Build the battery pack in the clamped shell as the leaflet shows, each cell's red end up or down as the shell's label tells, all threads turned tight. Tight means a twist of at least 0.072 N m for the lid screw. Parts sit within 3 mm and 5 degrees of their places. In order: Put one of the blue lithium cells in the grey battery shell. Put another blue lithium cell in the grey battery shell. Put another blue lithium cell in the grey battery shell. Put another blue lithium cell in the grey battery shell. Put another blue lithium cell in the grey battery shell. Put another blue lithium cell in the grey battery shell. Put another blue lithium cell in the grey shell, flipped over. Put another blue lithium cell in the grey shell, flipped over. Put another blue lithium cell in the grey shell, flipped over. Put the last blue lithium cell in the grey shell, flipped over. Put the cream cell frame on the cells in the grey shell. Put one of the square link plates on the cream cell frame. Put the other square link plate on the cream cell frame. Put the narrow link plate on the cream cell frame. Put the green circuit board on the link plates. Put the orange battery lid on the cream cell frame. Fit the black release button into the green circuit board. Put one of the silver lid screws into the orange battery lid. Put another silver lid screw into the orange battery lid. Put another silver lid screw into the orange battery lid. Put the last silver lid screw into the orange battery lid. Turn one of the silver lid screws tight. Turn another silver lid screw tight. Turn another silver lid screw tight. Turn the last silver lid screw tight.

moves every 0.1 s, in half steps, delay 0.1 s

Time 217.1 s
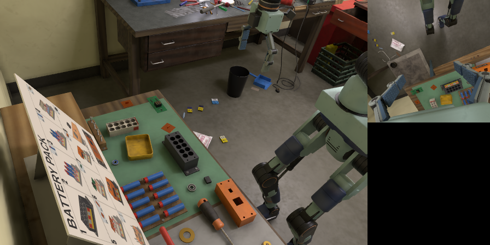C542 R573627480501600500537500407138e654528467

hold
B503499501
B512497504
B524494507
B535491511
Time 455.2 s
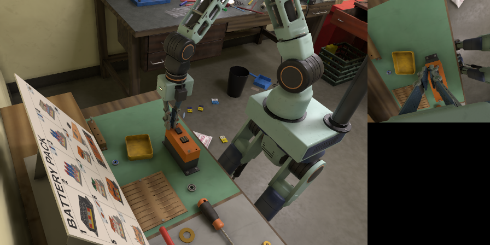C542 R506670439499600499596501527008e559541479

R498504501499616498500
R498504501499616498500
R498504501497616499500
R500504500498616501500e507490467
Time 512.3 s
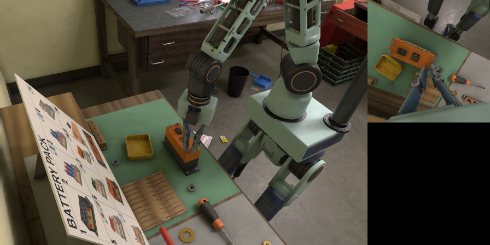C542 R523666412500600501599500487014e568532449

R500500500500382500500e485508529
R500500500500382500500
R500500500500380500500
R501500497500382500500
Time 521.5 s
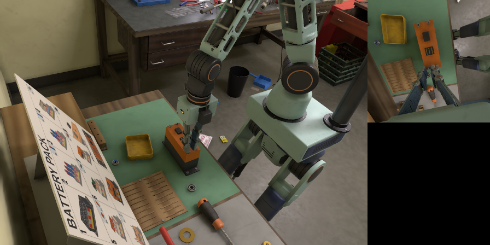C542 R522666413500600501578499563013e566533454

R500500500500384500500
R502500499500382500500
R500500500500382500500
R500500500498380501500e471526552
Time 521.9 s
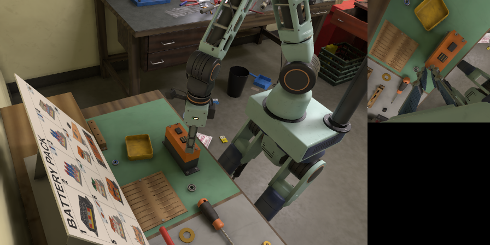C542 R522666413500600501489499599013e560537464

R500500500500382500500
R501502502500384500500e462540560
R500500500500408500500e461546561
R500500500500456500500
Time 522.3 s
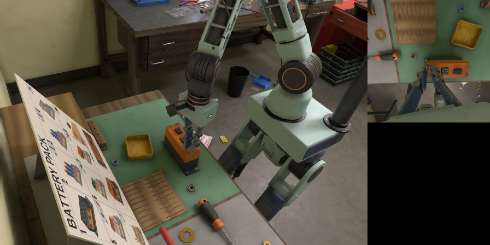C542 R522666413500600501420499560013e552545477

hold
hold
hold
R500502500499496498500e492510510
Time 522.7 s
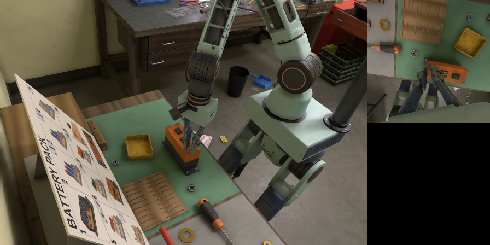C542 R522666412500600501417499556013e551546478

R500504500499490498500e485518517
R500508500500482500500e477528524
R500512500500480500500e472536527
R500516500500486500500e473534522
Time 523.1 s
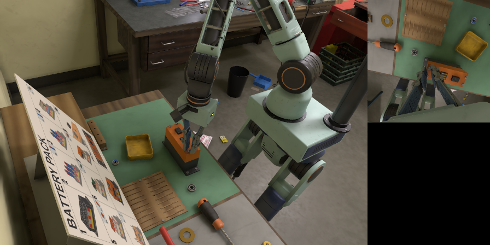C542 R522668412501600501411500546013e547552482

R500516500500494500487e480524513
R503510501e487514506
hold
hold
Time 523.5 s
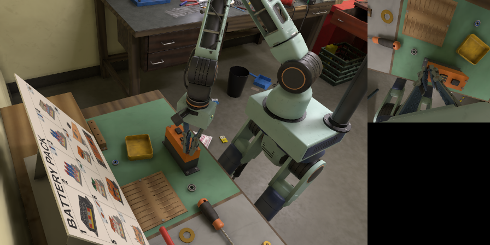C542 R522670413500600501410500544008e544555484

R502504499500508500500
R502504499500548500500
R502504499500590500500
R502504499502612499500
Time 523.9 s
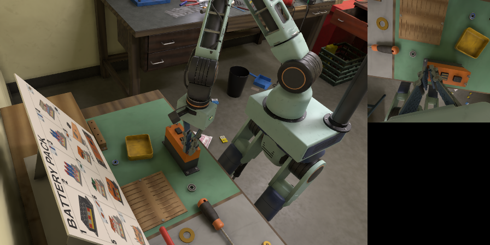C542 R522670413500600501430499571008e546551481

R502504499502614499500
R503502498500612500500
R503502498500614500500
R503502498500616500500
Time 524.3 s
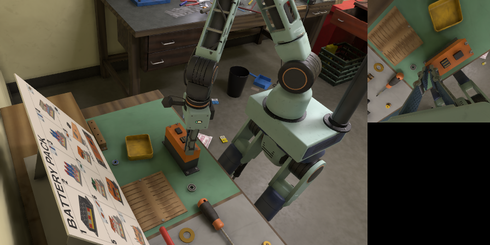C542 R522670413500600501507499600008e553542471

R503502498500614500500
R502502496500616500500e523478454
R502502496502616499500
R502502496500616500500
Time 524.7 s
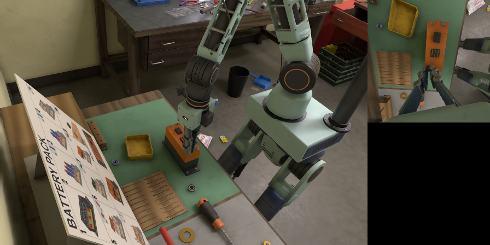C542 R522670413500600501579499561008e558537461

R502502496500616500500
R502502496500616500500
R502504496500614500500
R501504497500614500500e510494475
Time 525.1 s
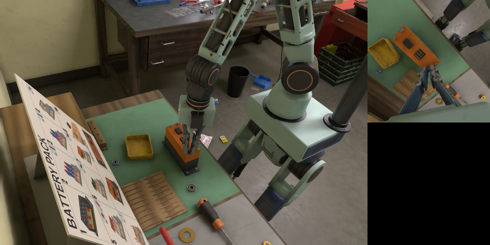C542 R522670413500600501600500492008e562535455

R501504497500614500500
R501504497500616500500
R501504497500614500500
R501504497500616500500
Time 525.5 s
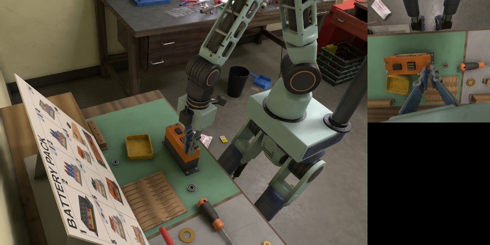C542 R523670413500600501560501420008e565533449

R501504497500616500500
R501504497500616500500
R499504498500614500500e505500485
R499504498500616500500
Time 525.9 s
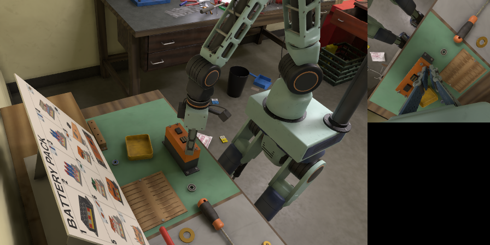C542 R523670413501600501470501405008e568532444

R500504500500616500500
R500504500501616502500
R500504500501614502500
R500504500500614500500
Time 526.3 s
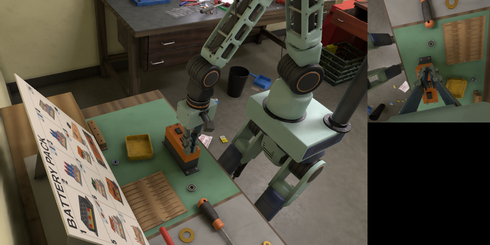C542 R523670412500600501409501459008e570532440

R500504500500616500500
R500504500501614502500e502500489
R501504502501614502500
R501504502500618500500
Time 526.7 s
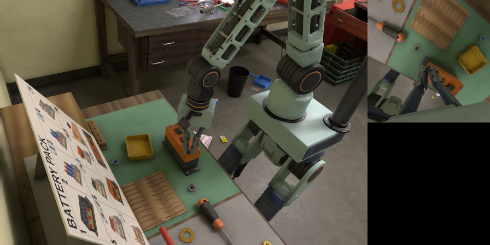C542 R522669412500600501409500542008e571532437

R502504499500608500500
R502504499500570500500
hold
R502504499500506500500
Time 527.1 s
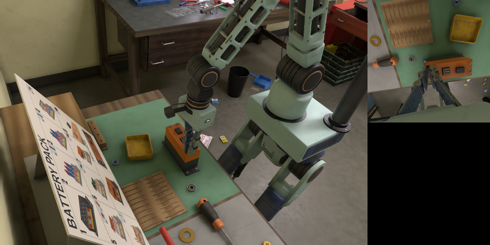C542 R522670412501600501441499580008e572532435

hold
hold
R502504499500500500510
R502504499500500500506
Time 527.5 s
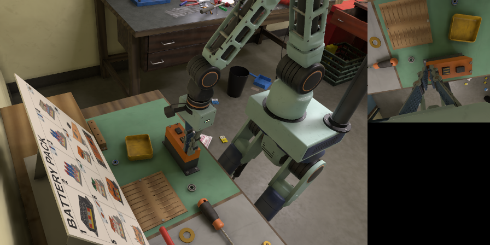C542 R523670412500600501441499581009e572532435

hold
hold
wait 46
R500502500
R500492500
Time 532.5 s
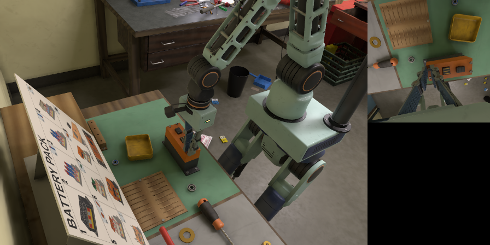C542 R523669412500600501441499581013e572532435

R500482500499494498500
R500484500499460498500
R500492500500424500500
R497498499500406500500
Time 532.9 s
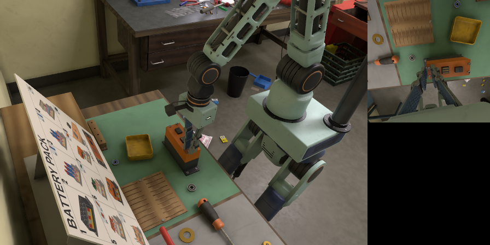C542 R523667413501600501426500567014e574531437

R497498499500404500500
R500500500499402498500
R500500500499406498500
R500500500500442500500
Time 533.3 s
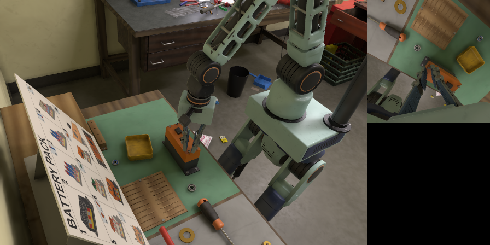C542 R523667412501600501400501502014e573531439

hold
hold
hold
R500506500
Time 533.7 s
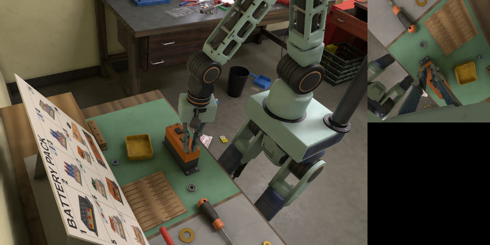C542 R522667412500600501401501485014e573531439

R503512501
R503516501499500498500
R500514500497500499486
hold
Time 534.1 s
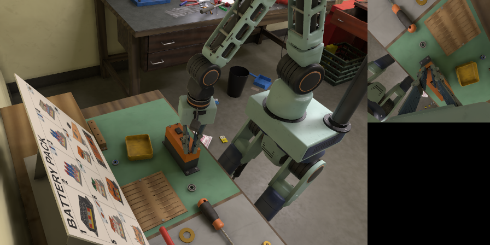C542 R523669412501600500401501485014e571532438

R500504500
hold
R503504501502506499500
R503504501502536499500
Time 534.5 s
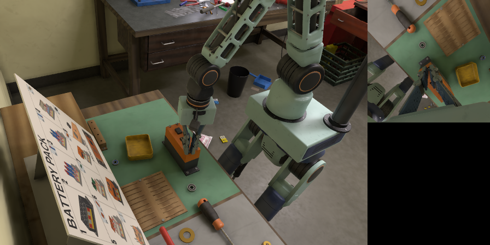C542 R523669412501600500401501487008e571532438

R503504501500566500500
R503504501500582500500e501500494
R503502501502586499500
R503502501502588499500
